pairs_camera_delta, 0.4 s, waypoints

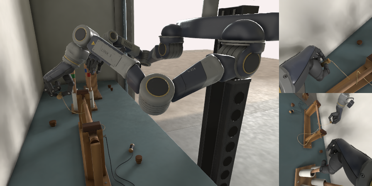R -240 -97 969, -31 92 25, -21 18 -96, 22, tips 17 21 106, 17 73 108, 6 43 74, -10 40 66, -21 39 60. L -287 17 659, 0 94 34, 98 -7 20, 2, tips 18 -34 106, 19 -57 108, 7 -45 62, -10 -43 56, -22 -42 51. Base. Camera 449, 0 -94 -33

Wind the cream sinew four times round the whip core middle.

R: position x=+0 y=+0 z=+0 grip=+1 thumb thumb_x=+0 thumb_y=-1 thumb_z=-1 index index_x=+0 index_y=+0 index_z=+0 middle middle_x=+0 middle_y=+1 middle_z=-1 ring ring_x=+0 ring_y=+0 ring_z=+0 little little_x=+0 little_y=+0 little_z=+0 | L: position x=+85 y=-43 z=+21 rotation rx=-0.6 ry=-0.2 rz=+8.8 grip=-1 thumb thumb_x=+0 thumb_y=-8 thumb_z=-5 index index_x=+2 index_y=+9 index_z=-6 middle middle_x=+0 middle_y=+1 middle_z=+1 ring ring_x=+0 ring_y=-1 ring_z=+0 little little_x=+0 little_y=+0 little_z=+0 | base forward=+0 left=+0 turn_left=+0.0
